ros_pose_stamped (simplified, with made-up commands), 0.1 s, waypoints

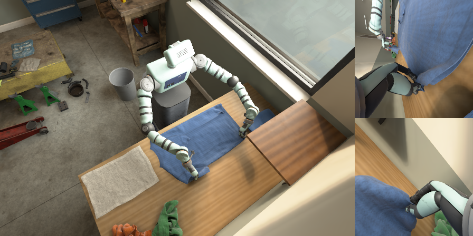R 786 -246 67, 37 0 -93, 93 0 37, 0, tips 13 28 104, 18 40 105, 4 37 105. L 728 248 35, 58 0 -81, 0 100 0, 0, tips 17 -38 103, 19 -51 104, 4 -32 102. Base. Camera 918 -511 1342, -40 28 -88, 53 85 3
right_pose: {position: {x: 0.7861, y: -0.2463, z: 0.0666}, orientation: {x: 0.694, y: 0.695, z: 0.133, w: 0.134}}
right_gripper: {position: 0.0000}
right_thumb: {thumb_x: 0.0128, thumb_y: 0.0283, thumb_z: 0.1039}
right_index: {index_x: 0.0182, index_y: 0.0396, index_z: 0.1046}
right_middle: {middle_x: 0.0037, middle_y: 0.0367, middle_z: 0.1046}
left_pose: {position: {x: 0.7281, y: 0.2476, z: 0.0349}, orientation: {x: -0.003, y: 0.952, z: -0.002, w: 0.305}}
left_gripper: {position: 0.0000}
left_thumb: {thumb_x: 0.0165, thumb_y: -0.0385, thumb_z: 0.1028}
left_index: {index_x: 0.0193, index_y: -0.0509, index_z: 0.1036}
left_middle: {middle_x: 0.0041, middle_y: -0.0324, middle_z: 0.1020}
base: {forward: 0.0000, left: 0.0000, turn_left: 0.000}

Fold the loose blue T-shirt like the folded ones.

right_pose: {position: {x: 0.7846, y: -0.2467, z: 0.0685}, orientation: {x: 0.694, y: 0.694, z: 0.135, w: 0.133}}
right_thumb: {thumb_x: 0.0196, thumb_y: 0.0693, thumb_z: 0.0789}
right_index: {index_x: 0.0128, index_y: 0.0117, index_z: 0.0853}
right_middle: {middle_x: 0.0049, middle_y: 0.0233, middle_z: 0.0956}
left_pose: {position: {x: 0.7271, y: 0.2480, z: 0.0365}, orientation: {x: -0.003, y: 0.952, z: -0.001, w: 0.306}}
left_thumb: {thumb_x: 0.0198, thumb_y: -0.0728, thumb_z: 0.0769}
left_index: {index_x: 0.0166, index_y: -0.0301, index_z: 0.0936}
left_middle: {middle_x: 0.0050, middle_y: -0.0242, middle_z: 0.0957}
base: {forward: -0.0004, left: -0.0001, turn_left: 0.000}
